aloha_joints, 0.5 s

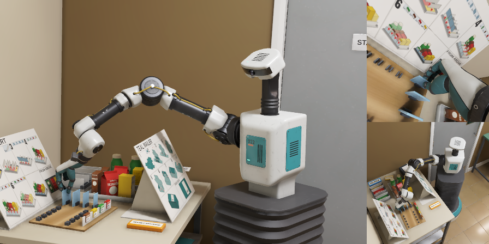R joints -45 136 70 -81 42 -105, 518 -555 922, -9 -6 -99, 48 -88 1, 0, tips 15 41 124, 25 54 125, 6 55 125, -9 41 58, -21 40 52. Torso joints 286. Base. Camera 1519 1048 1470, -70 -70 -14, -71 70 5
[-0.779, 2.374, 1.226, -1.405, 0.728, -1.825, 0.00, 0.015, 0.041, 0.124, 0.025, 0.054, 0.125, 0.006, 0.055, 0.125, -0.009, 0.041, 0.058, -0.021, 0.040, 0.052, 0.286, 0.000, 0.000, 0.000]

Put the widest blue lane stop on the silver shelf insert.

[-0.631, 2.295, 1.217, -1.424, 0.770, -2.054, 0.00, 0.018, 0.062, 0.115, 0.022, 0.044, 0.122, 0.005, 0.045, 0.120, -0.010, 0.043, 0.056, -0.022, 0.042, 0.051, 0.286, 0.000, 0.000, 0.000]
